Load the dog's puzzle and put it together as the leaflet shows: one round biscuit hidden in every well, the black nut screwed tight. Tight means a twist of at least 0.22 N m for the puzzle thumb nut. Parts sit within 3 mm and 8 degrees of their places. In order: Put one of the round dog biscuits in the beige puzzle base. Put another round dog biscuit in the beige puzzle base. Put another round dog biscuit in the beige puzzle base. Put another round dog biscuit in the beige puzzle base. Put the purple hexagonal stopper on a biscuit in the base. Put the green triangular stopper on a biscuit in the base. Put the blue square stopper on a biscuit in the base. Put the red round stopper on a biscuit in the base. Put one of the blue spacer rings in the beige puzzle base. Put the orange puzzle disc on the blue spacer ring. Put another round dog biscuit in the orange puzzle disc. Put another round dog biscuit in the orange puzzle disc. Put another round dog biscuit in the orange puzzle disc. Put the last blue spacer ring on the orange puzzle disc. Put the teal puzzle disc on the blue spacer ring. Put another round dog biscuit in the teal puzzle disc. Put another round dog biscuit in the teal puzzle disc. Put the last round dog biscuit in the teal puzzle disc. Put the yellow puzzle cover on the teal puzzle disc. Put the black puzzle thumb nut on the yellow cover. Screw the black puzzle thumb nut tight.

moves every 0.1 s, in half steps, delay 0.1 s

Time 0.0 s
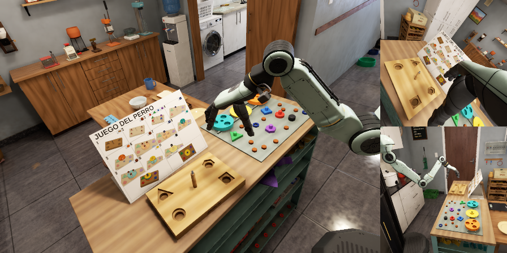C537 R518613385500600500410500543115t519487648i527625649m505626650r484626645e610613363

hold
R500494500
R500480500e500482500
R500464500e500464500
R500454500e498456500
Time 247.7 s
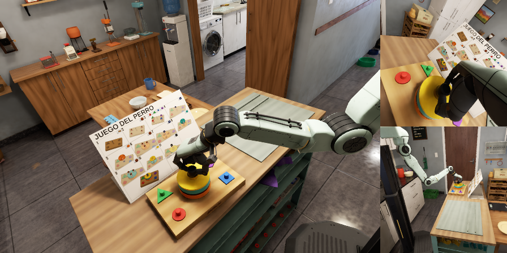C537 R484649374500600499409500541015t522533628i523579630m508554576r487552568e596612364

R500500500500572500500
R498500500502574498500
R498500498502576498500
R498500498502578498500
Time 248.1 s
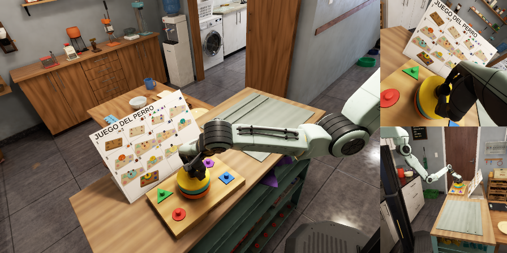C537 R484649374499600499443500582015t522533628i523579630m508554576r487552568e588607359

R498500500500574498500t501504499i501496499
R498498500500560498500t500501500i500499500
R498498500500536498500t501500500i500501500
R498500502500496498500t501499500
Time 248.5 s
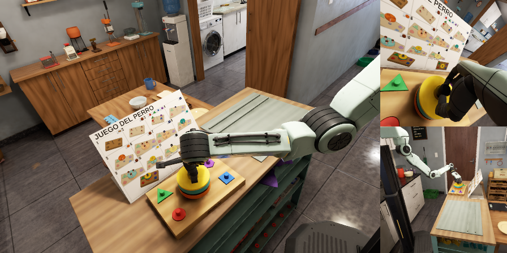C537 R484649373499600500495500600015t522533629i523579630m508554576r487552568e575597355

R499500504500460498500t501498499i500501499
R501498504500438498500
R501498504500426498500t500496500i500504500
R501500504500422500500
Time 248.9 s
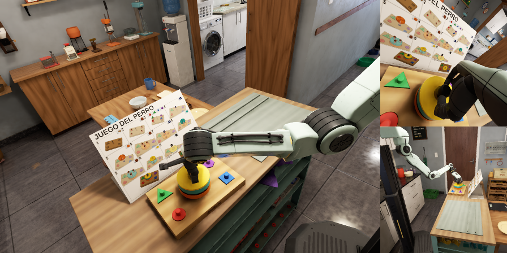C537 R484648374500600500478500598018t523530629i523581630m508554576r487552568e580601356

R500500502500422500500t499497500i499502500
R500500500500424500500t499500500m500499503r500499502
R498500502500428500500t500501500m500499507r500498506
R498500502498430502500i500501500m500500507r500499506
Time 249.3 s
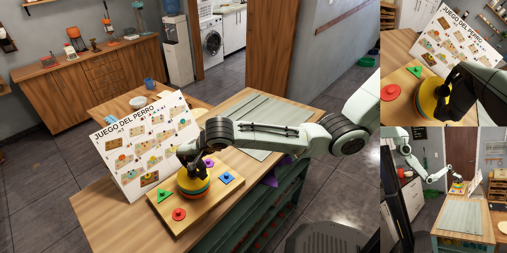C537 R484648374501600500428500570023t522527629i523584630m508553576r487551568e592610361

R498500500498432502500m500500507r500499507
R498500500498432500500m500500507r500499506
R498500500498432500500
R498500500498434502500r500499503
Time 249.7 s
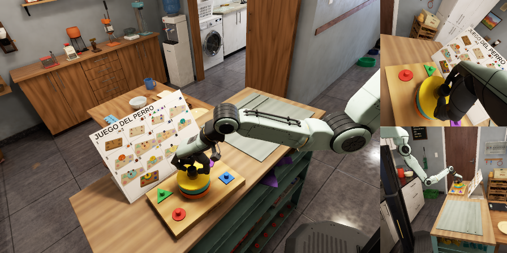C537 R483648374500600500403500525022t522528629i523585630m508553586r487549577e597612366

R498500498500434502500m500500501
R496500499500432500500
R496500501498432498500
R498500500498432498500
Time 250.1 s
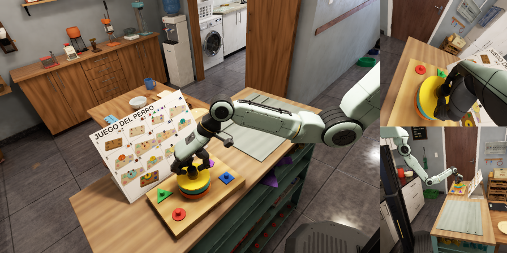C537 R483648374500600501403500476022t522528629i523585630m508553589r487548580e594610372

R498500500498428500500
R498498498498424500500
R498498498498424500500t500501500i500499500
R498498498498426500500t500504500i500496500
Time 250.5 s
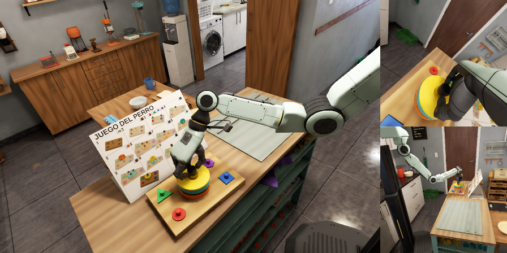C537 R483649374500600501424500435022t522528629i523585630m508553589r487548580e583603378

R500498498500432498500t500505500i501495500
R500496500500454498500i501495500
Ri500501500
R502498500498496500500t500498499i500499499
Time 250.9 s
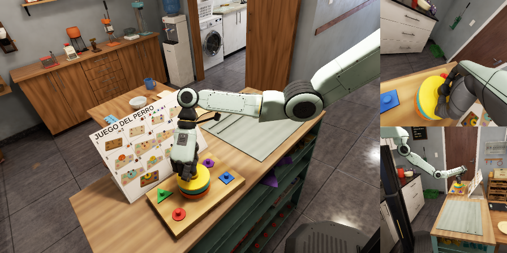C537 R482648374500600500469500405016t522532629i523581631m508553589r487548580e570591383

Rt500501498i500496498m500500498r500500498
Rt500504498i501493498m500500496r500500496
R498500500500502500500i501493498
R500500502500520500500t500506499i501492498m500500496r500500496
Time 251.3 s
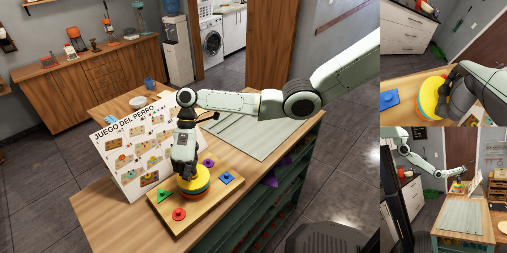C537 R483648373500600500471499404015t522532628i523580630m508553587r487548578e570590383

R501500504500546500500m500500496r500500497
R501500504500564500500m500500496r500500497
R501500504500572500500t501506498m500500496r500501497
R501502504500576500500m500500496r500501497
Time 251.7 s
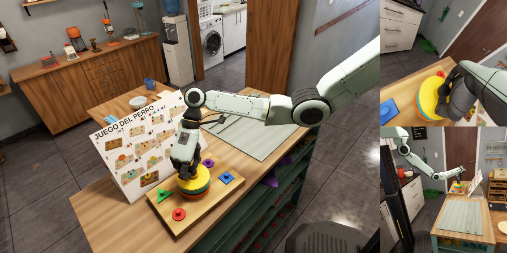C537 R483648374500600500444500417014t522533629i523579630m508553582r487548573e578598381

R502502502500574500500
R502500502500572500500t500506498m500501497r500501497
R502500502502570500500
R502502502502566500500
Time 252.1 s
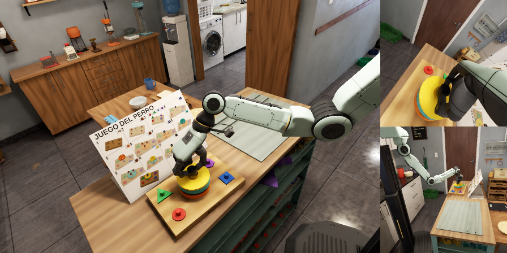C537 R483648374500600499408500460014t523533628i523579630m508553577r487550570e591608375

R500502502500564500500r500502499
R502500502500564500500
R502500500502566500500
R500502500502566500500
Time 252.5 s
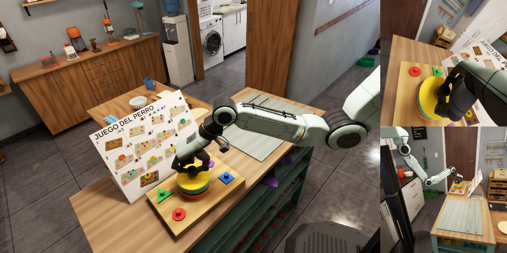C537 R483648374500600499400500509015t523533629i523579630m508554576r487552568e597612369

R502502500500566500500
R502500500500566498500
R500502500500568498500
R500502500500572500500
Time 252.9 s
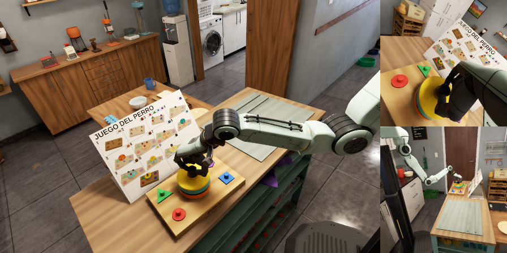C537 R484648374500600500417500556015t523533629i523579630m508554576r487552568e595611363

R500500500500574498500
R500500500500574498500
R500502500500576498500
R500500500500576498500t500504498i501495498
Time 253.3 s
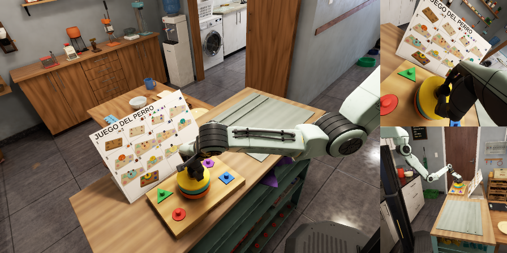C537 R484648374499600500459500591015t523532629i523578630m508554576r487552568e585605358

R500500500500564498500t500501500i500499500
R500500500500542498500t500499500i500501500
R500500502498504496500
R500502502498468496500t501499500i500501500
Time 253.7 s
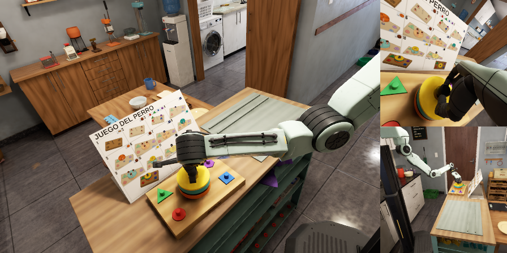C537 R484648373499600501504499600016t522532629i523579631m508554576r487552568e573595354

R501502504498440498500t501499500i500501500
R501502504498426500500t500496500i500503500
R500502502500422500500t499496500i499504500
R500500502500422502500t499496500
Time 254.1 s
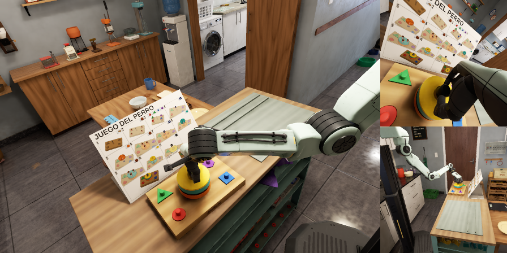C537 R484648374500600500467500594019t523529629i523581631m508554576r487552568e582603357

R498500502498424502500t500499500m500499503r500499503
R498502502498428500500t500501500m500499507r500498506
R498502500498430500500m500500507r500499506
R498500500498432502500m500500507r500499506
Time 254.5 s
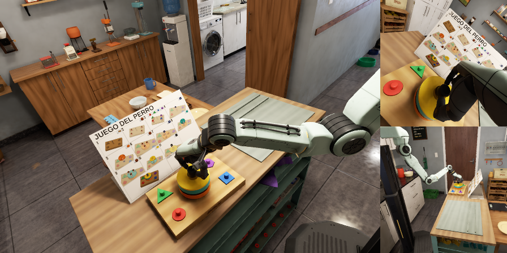C537 R484648374501600500422500562023t523526629i522584631m508553580r487551571e593610362

R498498500498434502500m500500506r500499505
R500500500498434500500m500499505r500498505
R498500500498434500500
R496498501498434502500
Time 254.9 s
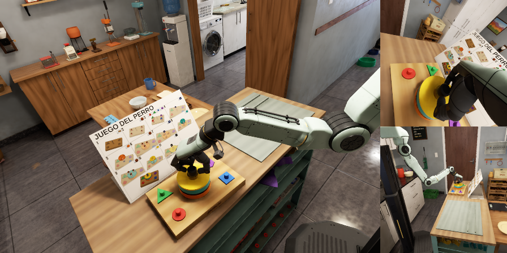C537 R483649374501600501401501517022t523527629i522584631m508552588r487549578e597612367

R496498501498434502500
R498500500498432500500
R498500500498430500500
R498498498498430500500
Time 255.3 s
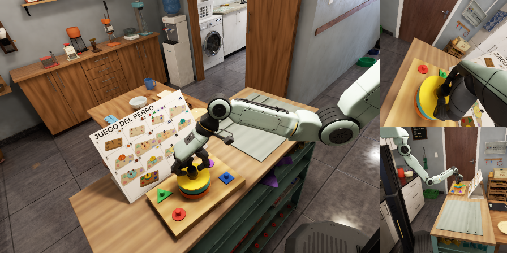C537 R483649374500600501406500467022t523527629i522584631m508552589r487548580e592609373

R498498498498426500500
R498498498498424500500
R498498498498426500500t500503500i501496500
R498498498498430498500t500505500i501495500
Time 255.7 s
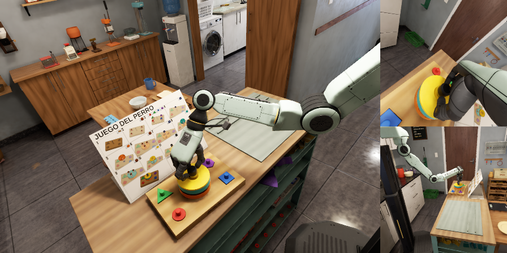C537 R483649374500600501431501427022t523527629i522584631m508552589r487548580e581601379

R500496498498446498500i501495500
R500496498498474500500t500503500i500500499
R502498500t500499499i500498499
Rt500502498i501495498m500500498r500500498
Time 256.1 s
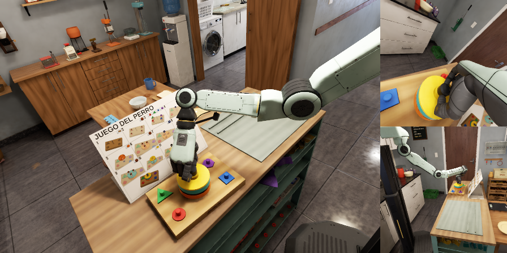C537 R482649374500600500470500405016t523531630i523581631m508552589r487548580e570590383

Rt500505497i501492497m500500496r500500496
R500500500500512500500i501492497
R500500502500538500500t500506498i501491497m500500496r500500496
R502498504500560500500m500500496r500500497
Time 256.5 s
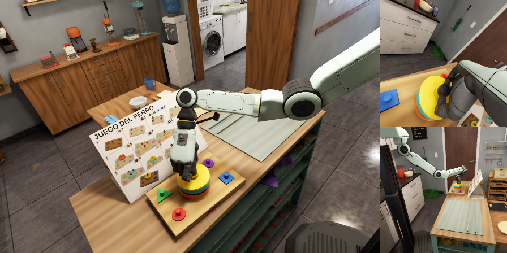C537 R482649373500600500467500406015t522532628i523579630m508552586r487548576e571592383

R504498503500570500500i501494498m500500496r500500497
R502500502500574500500i501493497m500500496r500501497
R502500502500574500500i501492497m500500496r500501497
R502500502500572502500m500500496r500501497
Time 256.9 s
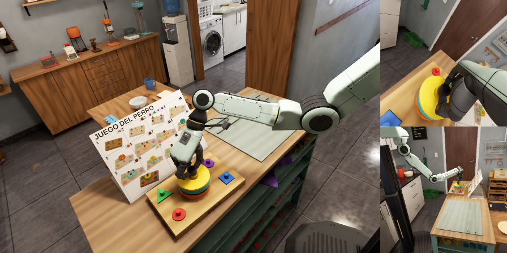C537 R483649374500600500431500428014t522533628i523579630m508552581r487548573e584603378

R502500500500570502500m500501497r500501497
R502500500500568502500
R500500500502566500500
R500500500502564500500t501505498m500501499r500502499
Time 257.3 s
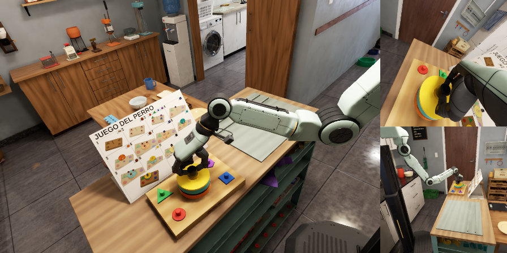C537 R483649374500600499403500474014t522533628i523579630m508553577r487550569e594611372

R500500500502564500500
R500500500502566500500
R500500500502564500500
R500500500502564500500
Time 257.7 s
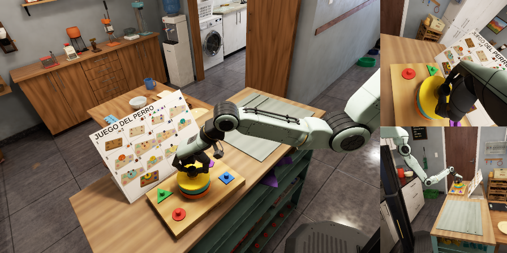C537 R484649374500600499404500530015t522533628i523579630m508554576r487552567e597612366

R500500500500566500500
R500500500500570500500
R500500500502572498500
R498500498502574498500
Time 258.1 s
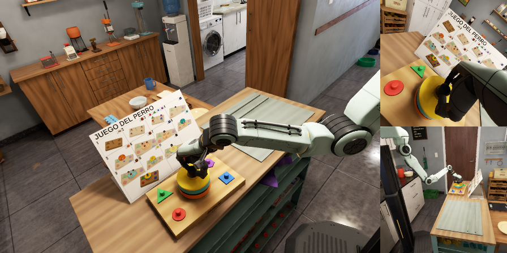C537 R484649374499600499431500572015t522533628i523579630m508554576r487552567e593610361

R498500498502578498500
R498500500500578498500i501493498
R498500500500568498500t501502499i501497499
R498500500502554498500t501500500i500500501
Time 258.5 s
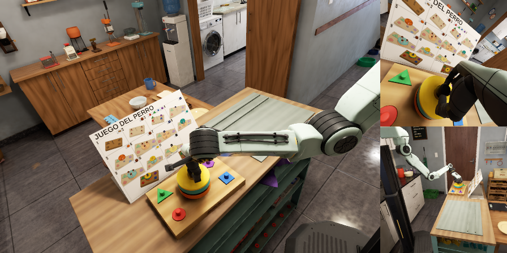C537 R484649373499600500475500597015t521533628i523579630m508554576r487552567e579601356

R498500502500520498500t501499500i500501500
R498500502499482496500t500499500
R501500504500450498500t500499499i500501499
R501500504500430498500t500498500i500502500
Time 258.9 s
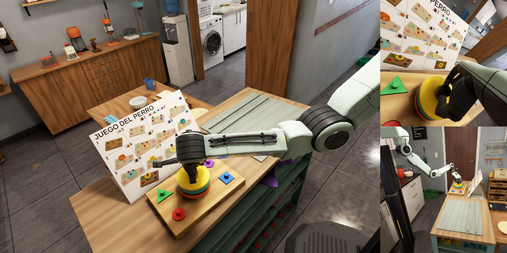C537 R484649373499600500501500600017t522532629i523580631m508554576r487552567e574597355

R502500504500422498500t499496500i499504499
R502500504500422500500t499496500i499503500
R500500502498424500500
R498502502498426500500t501501500i500501500m500499506r500498505
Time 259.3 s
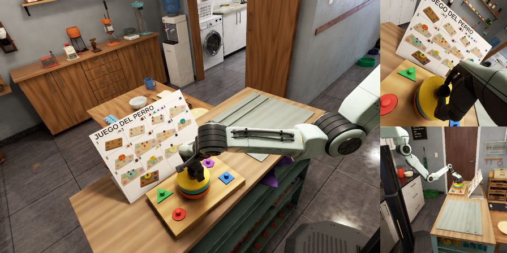C537 R484648374500600500446500584023t521527629i523584630m508554576r487552567e588607359

R498502500500428502500m500499507r500497508
R498500500500432502500m500500507r500497508
R498500500498434500500m500500507r500499506
R498500502498434500500m500500506r500500504
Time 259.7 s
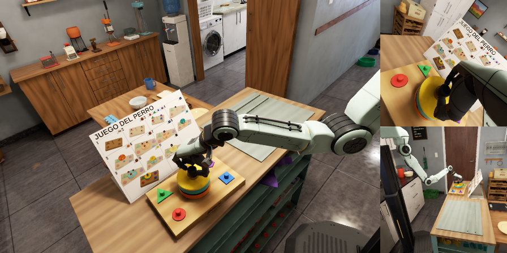C537 R483648374500600501411500545022t522528629i523585630m508553583r487549575e596612364

R498500502498434500500m500499505r500500503
R498500500498434500500
R498500500498434502500
R498500500498432500500
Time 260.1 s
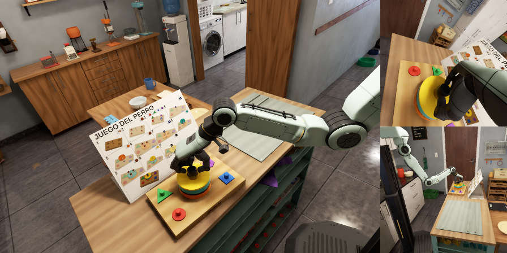C537 R483648374500600500400500497021t522528629i523585630m508552589r487548579e596611370

R498500498500430500500
R498498498498430500500
R498500500498428500500
R498498500498424500500
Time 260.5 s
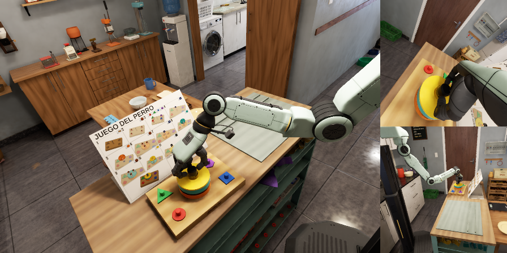C537 R483649374500600501414500449021t522528629i523585630m508552590r487548580e589607376

R498498498498424500500t500502500i500499500
R498498498500428498500t500505500i500495500
R498498498500436498500
R500496498498462500500i501495500
